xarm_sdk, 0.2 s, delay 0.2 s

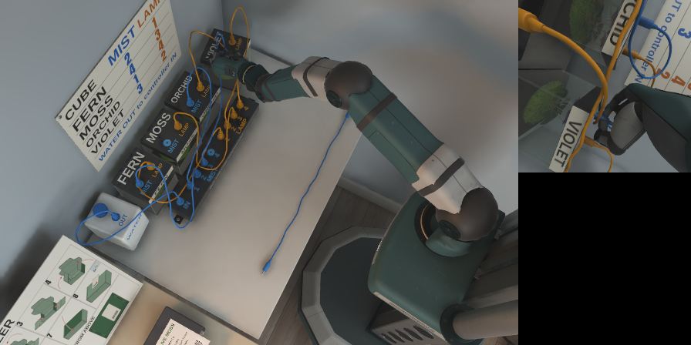R 809 -200 151, 58 -73 -36, 79 61 3, 1, tips 17 35 106, 19 56 108, 6 45 62. Base. Camera 253 470 1361, 19 -31 -93, -83 -56 2
arm.set_servo_cartesian([808.6, -199.9, 151.4, 175.8, 69.0, 124.1])
arm.set_gripper_position(5)
arm.move_thumb(17.4, 35.3, 106.0)
arm.move_index(18.9, 56.5, 108.3)
arm.move_middle(6.3, 45.3, 62.5)
base.move(0.0, 0.0, 0.0)

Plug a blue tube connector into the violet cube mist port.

arm.set_servo_cartesian([808.0, -200.3, 138.8, 176.4, 68.7, 124.5])
arm.set_gripper_position(0)
arm.move_thumb(22.1, 53.2, 95.2)
arm.move_index(22.1, 39.5, 96.3)
arm.move_middle(6.4, 44.6, 63.1)
